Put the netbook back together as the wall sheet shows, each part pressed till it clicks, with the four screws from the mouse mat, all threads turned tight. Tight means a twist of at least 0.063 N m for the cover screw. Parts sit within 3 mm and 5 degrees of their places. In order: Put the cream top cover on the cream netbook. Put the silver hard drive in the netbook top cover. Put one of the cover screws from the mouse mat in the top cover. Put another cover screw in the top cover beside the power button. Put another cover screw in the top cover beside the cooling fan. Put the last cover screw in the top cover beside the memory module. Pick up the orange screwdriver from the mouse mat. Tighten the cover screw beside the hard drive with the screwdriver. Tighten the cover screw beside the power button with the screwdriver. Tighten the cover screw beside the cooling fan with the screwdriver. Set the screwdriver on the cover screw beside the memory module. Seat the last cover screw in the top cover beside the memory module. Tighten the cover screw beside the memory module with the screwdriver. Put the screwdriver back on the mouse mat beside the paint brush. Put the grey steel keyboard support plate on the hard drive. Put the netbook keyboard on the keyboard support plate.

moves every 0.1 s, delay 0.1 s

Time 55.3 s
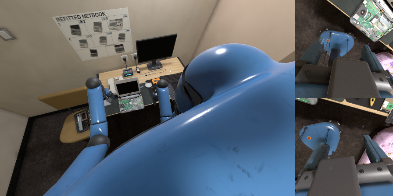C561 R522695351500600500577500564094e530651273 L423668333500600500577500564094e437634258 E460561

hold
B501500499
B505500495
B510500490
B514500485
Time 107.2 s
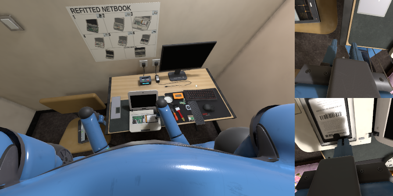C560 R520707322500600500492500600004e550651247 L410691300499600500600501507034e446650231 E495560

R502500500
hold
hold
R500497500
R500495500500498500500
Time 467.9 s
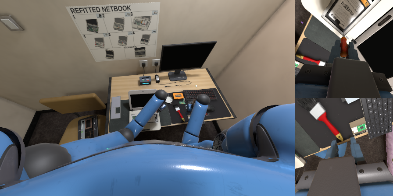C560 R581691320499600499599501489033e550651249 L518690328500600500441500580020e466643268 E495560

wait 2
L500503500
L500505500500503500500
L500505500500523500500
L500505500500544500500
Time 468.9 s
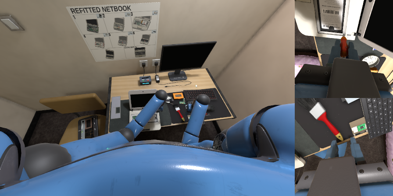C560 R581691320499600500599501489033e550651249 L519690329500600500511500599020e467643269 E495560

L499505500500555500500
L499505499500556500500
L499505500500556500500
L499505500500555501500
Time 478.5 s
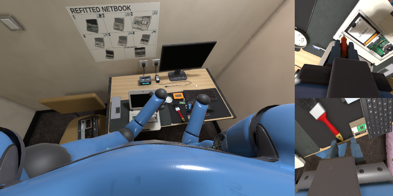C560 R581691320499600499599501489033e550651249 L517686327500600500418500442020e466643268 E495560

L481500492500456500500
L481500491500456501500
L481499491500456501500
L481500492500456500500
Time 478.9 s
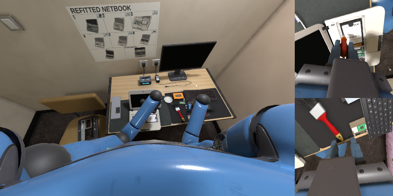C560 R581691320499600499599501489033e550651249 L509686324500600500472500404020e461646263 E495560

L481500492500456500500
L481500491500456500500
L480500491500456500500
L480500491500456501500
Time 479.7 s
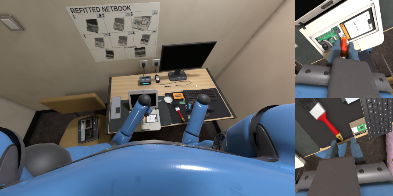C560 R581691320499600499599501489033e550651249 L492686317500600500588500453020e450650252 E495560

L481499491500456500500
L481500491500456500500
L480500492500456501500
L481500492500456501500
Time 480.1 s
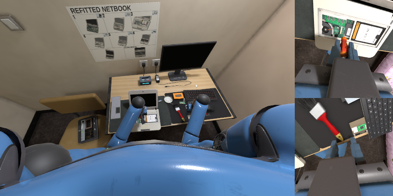C560 R581691320499600499599501489033e550651249 L483686313500600500598500519020e445651246 E495560

L481500491500456500500
L481500491500456500500
L481499492500456500500
L481499492500456501500
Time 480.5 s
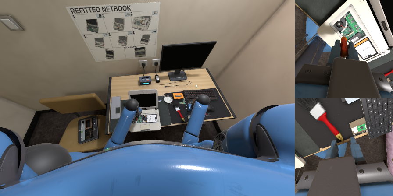C560 R581691320499600499599501489033e550651249 L474686309500600500565500576020e442651240 E495560

L481500492500456501500
L482501492500456500500
L485501493501456500500
L491501496500456501500
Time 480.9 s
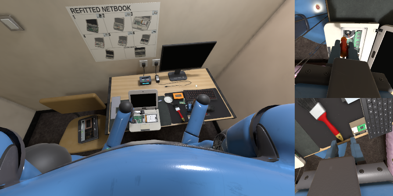C560 R581691320499600499599501489033e550651249 L466686306500600500502500600020e440651234 E495560

L496502498500456501500
L499503500500456500500
L500503500500457500500
L500502500500466500500
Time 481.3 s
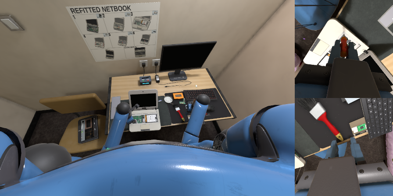C560 R581691320499600499599501489033e550651249 L463687305500600500439500579020e439651232 E495560

L500502500501477500500
L500501499500488500500
hold
hold
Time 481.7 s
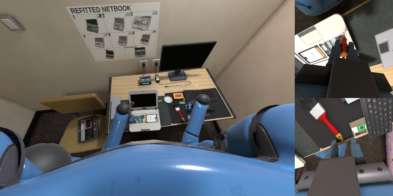C560 R581691320499600499599501489033e550651249 L463688305500600500414500551020e439651232 E495560

hold
L501502501
L502504501
hold
hold
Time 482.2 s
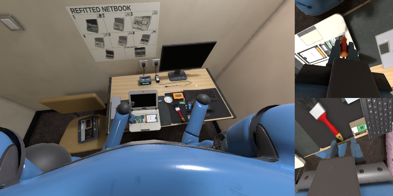C560 R581691320499600499599501489033e550651249 L464689305500600499414500551020e439651232 E495560

L500502500
L500503500
L500502500
hold
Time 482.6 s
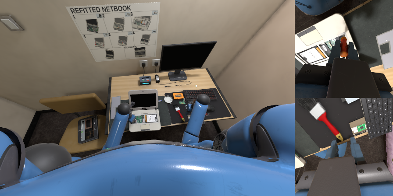C560 R581691320499600499599501489033e550651249 L464690305500600500414500551020e439651232 E495560

hold
L499500499
L499499499
hold
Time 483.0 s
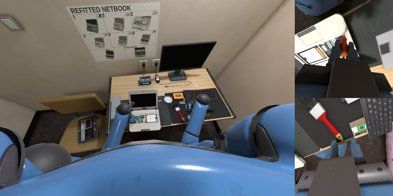C560 R581691320499600499599501489033e550651249 L464689305500600500414500551020e439651232 E495560

hold
L500501500
L500502500
hold
hold
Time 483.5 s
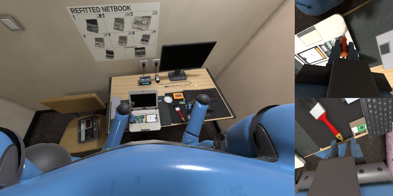C560 R581691320499600499599501489033e550651249 L464690305500600500414500551020e439651231 E495560

L500502500
L500503500500503500500
L500503500500523500500
L500504500500544500500
L500504500500553500500
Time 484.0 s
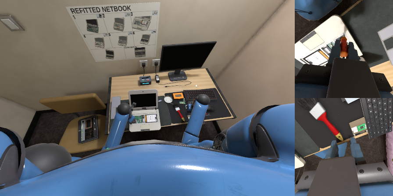C560 R581691320499600500599501489033e550651249 L464690305500600500429500570020e439651232 E495560

L499503500500555500500
L499503500500556500500
L499503500500556500500
L500503500500555500500
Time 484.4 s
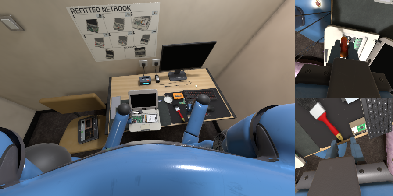C560 R581691320499600499599501489033e550651249 L464690305500600500504500600020e439651231 E495560

L500503500500555500500
L500503500499555500500
L500503500499555500500
L500503500500556500500
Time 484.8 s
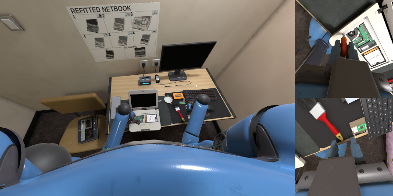C560 R581691320499600499599501489033e550651249 L464690305499600500576501565020e439651232 E495560

L500503500500556500500
L500503500499555500500
L499503500499555499500
L499503500499556499500
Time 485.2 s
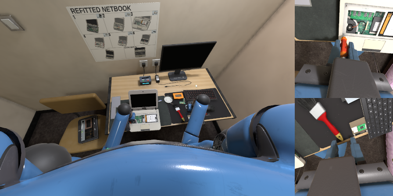C560 R581691320499600500599501489033e550651249 L464690305499600500599501486020e439651232 E495560

L500503500500555500500
L500503500500555500500
L500503500500556500500
L500503500500556500500
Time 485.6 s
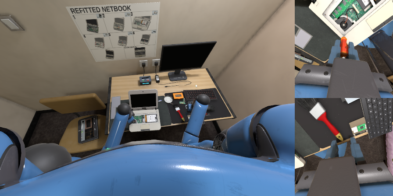C560 R581691320499600499599501489033e550651249 L464690305500600500556500417020e439651232 E495560

L500503500500555500500
L500503500500555500500
L500503500500556500500
L500503500499555500500
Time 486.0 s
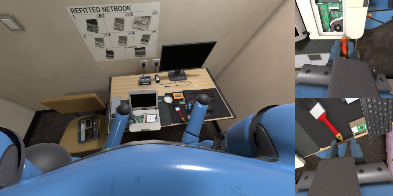C560 R581691320499600499599501489033e550651249 L464690305499600500476500403020e439651231 E495560

L500503500499555500500
L500503500500556499500
L499503499500556499500
L500503500500555500500
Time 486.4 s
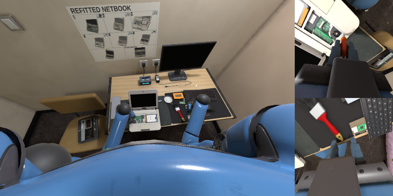C560 R581691320499600499599501489033e550651249 L464690305500600500412500453020e439651232 E495560

L500502500500551500500
L500497500500532500500
L500493500500508500500
L500493500500479500500
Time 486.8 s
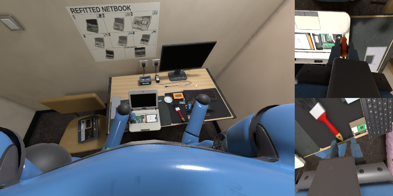C560 R581691320499600499599501489033e550651249 L464689305500600500400500509020e439651231 E495560

L500497500500456500500
L500499500500447500500
L500500500500446500500
L500500500500446500500
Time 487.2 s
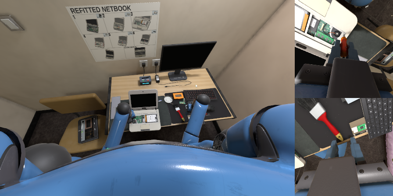C560 R581691320499600499599501489033e550651249 L464688305500600500415500448020e439651232 E495560

L500500500500446500500
L500500499500446500500
L500500499500445500500
L500500500500445500500
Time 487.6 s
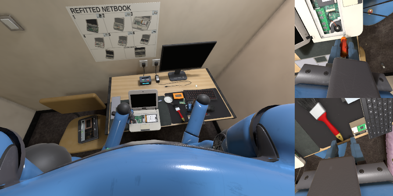C560 R581691320499600499599501489033e550651249 L464688305500600500481500402020e439651232 E495560

L500500500500446500500
L500500500500445500500
L500500500500445500500
L500500500500446500500
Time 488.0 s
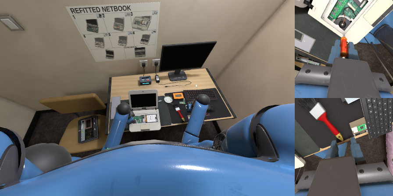C560 R581691320499600499599501489033e550651249 L464688305500600500561500421020e439651232 E495560

L500499500500446500500
L500499500500445500500
L500500500500445500500
L500500500500446500500
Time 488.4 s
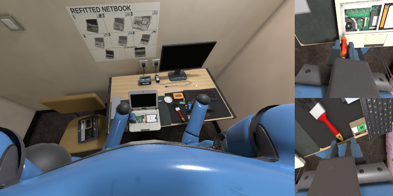C560 R581691320499600499599501489033e550651249 L464688305500600500600500492020e439651232 E495560

L500500500500446500500
L500500500500445500500
L500500500500445500500
L500500500500446500500
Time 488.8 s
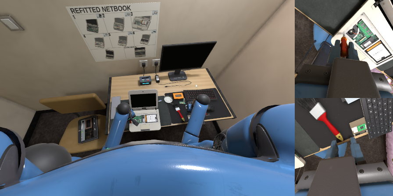C560 R581691320499600499599501489033e550651249 L464688305500600500573500569020e439651232 E495560

L500500499500446500500
L500499499501445501500
L500499500501445501500
L500500500500446500500
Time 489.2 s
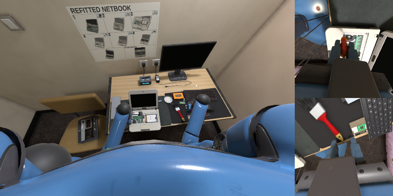C560 R581691320499600499599501489033e550651249 L464688305499600500498500600020e439651232 E495560

L500500500500445500500
L500500500500445500500
L500500500501450500500
L500500500501469500500
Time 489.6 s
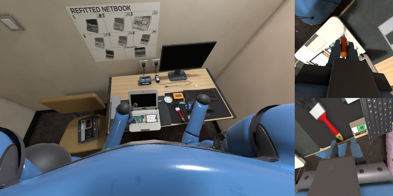C560 R581691320499600499599501489033e550651249 L464688305500600500425500566020e439651232 E495560

L500499500500489500500
hold
L500500500
hold
L500502499
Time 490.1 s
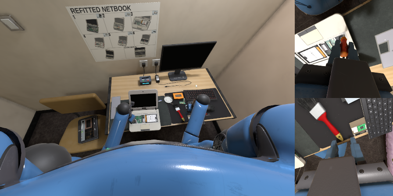C560 R581691320499600499599501489033e550651249 L464688305500600500414500551020e439651232 E495560

L500504499
L500505500
L500504500
hold
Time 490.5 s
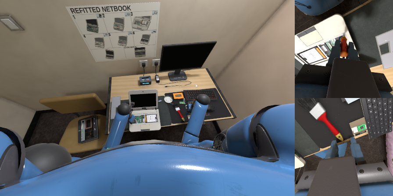C560 R581691320499600499599501489033e550651249 L464690305500600500414500551020e439651231 E495560

hold
L499503500
L499505500499504500500
L499505499500523500500
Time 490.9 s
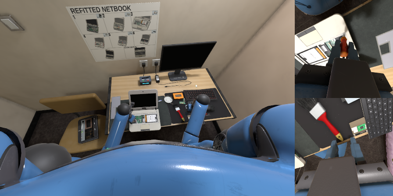C560 R581691320499600499599501489033e550651249 L464690305500600500415500552020e439651231 E495560

L499505499500543500500
L499505500499553500500
L499505500499556501500
L499505499500556501500
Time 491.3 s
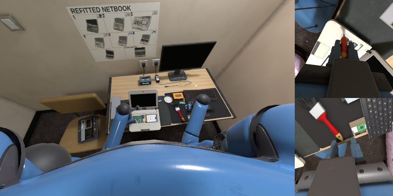C560 R581691320499600500599501489033e550651249 L464690305500600500463500593020e439651231 E495560

L499505499500555500500
L499505500499555500500
L499505500499555500500
L500505500499555500500
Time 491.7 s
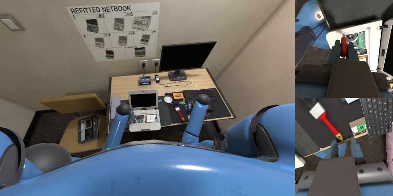C560 R581691320499600500599501489033e550651249 L464690305500600500544500590020e439651231 E495560

L500505500500556500500
L500505499500556500500
L499505499500555500500
L499505500499556500500
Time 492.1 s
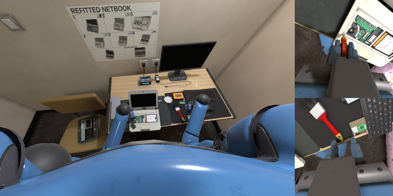C560 R581691320499600500599501489033e550651249 L464690305500600501596500528020e439651231 E495560

L500505500499556501500
L500505500499555501500
L499505499499555500500
L499505499499555500500
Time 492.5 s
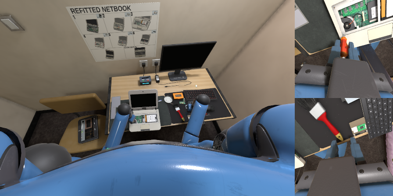C560 R581691320499600500599501489033e550651249 L464690305499600500585501447020e439651232 E495560

L499505499500556500500
L499505499500556500500
L499505500499555500500
L500505500499555500500
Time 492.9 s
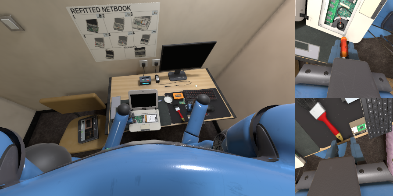C560 R581691320499600500599501489033e550651249 L463690305500600501518501402020e439651231 E495560

L500505500499556500500
L500505499500556500500
L499505499500556500500
L499505499500556500500
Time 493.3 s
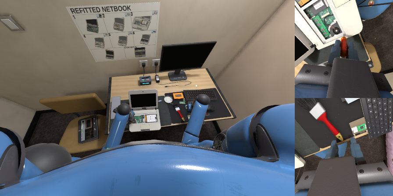C560 R581691320499600499599501489033e550651249 L464690305500600500439500421020e439651231 E495560

L500505500499555500500
L500505500499555500500
L499504499499552500500
L499499499500532500500
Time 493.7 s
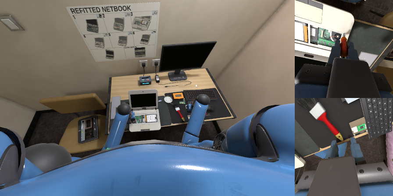C560 R581691320499600500599501489033e550651249 L464690305500600500400500492020e439651232 E495560

L500494499500508500500
L500493500500479500500
L500497500500456500500
L500500500500447500500
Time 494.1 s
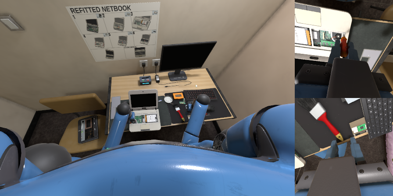C560 R581691320499600499599501489033e550651249 L464688304500600500401500486020e439651231 E495560

L500500500500446500500
L500500500500446500500
L500500500500446500500
L500500500500446500500
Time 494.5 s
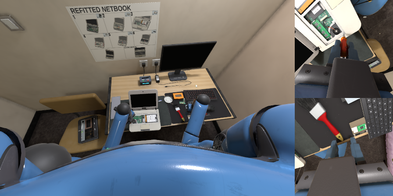C560 R581691320499600499599501489033e550651249 L464688304500600500443500418020e439651231 E495560

L500500500500446500500
L500500500500445500500
L500499500500445500500
L500499500500446500500
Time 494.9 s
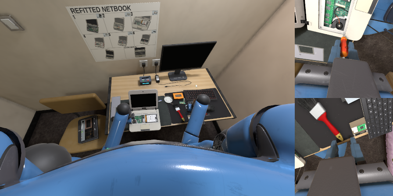C560 R581691320499600499599501489033e550651249 L463688305500600500523500403020e439651231 E495560

L500500500500445500500
L500500500500445500500
L500500500500446500500
L500500500500446500500
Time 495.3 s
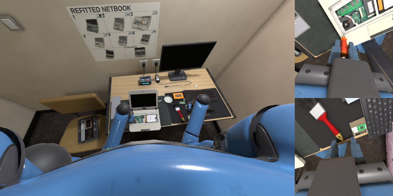C560 R581691320499600499599501489033e550651249 L463688305500600500588500452020e439651231 E495560

L500500500500445500500
L500500500500445500500
L500500499500445500500
L500500499500445500500
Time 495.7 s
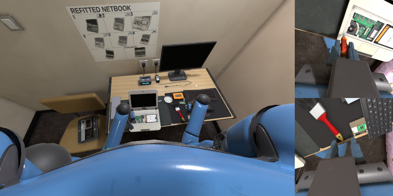C560 R581691320499600499599501489033e550651249 L463688305500600500594500533020e439651231 E495560

L500500500500446500500
L500500500500446500500
L500499500500445500500
L500499500501445500500
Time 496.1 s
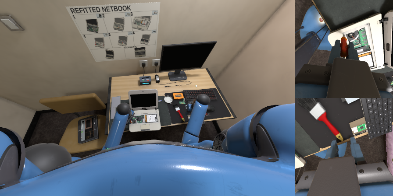C560 R581691320499600499599501489033e550651249 L463689304500600500539500592020e439651231 E495560

L500500500501446501500
L500500500500446500500
L500500500500445500500
L500500500500445500500
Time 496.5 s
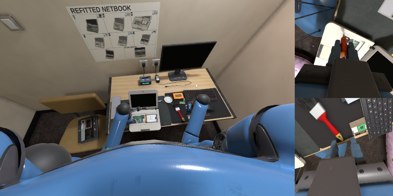C560 R581691320499600499599501489033e550651249 L463688305500600500458500591020e439651231 E495560

L500500500500449500500
L500499500500469500500
L500499500500490500500
hold
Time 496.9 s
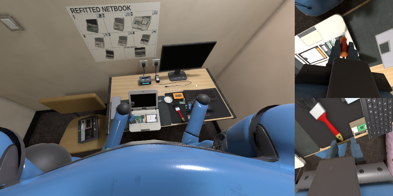C560 R581691320499600499599501489033e550651249 L463688305500600500415500552020e439651231 E495560

hold
L501502500500500500500
L501504500
L500504500
L500503500
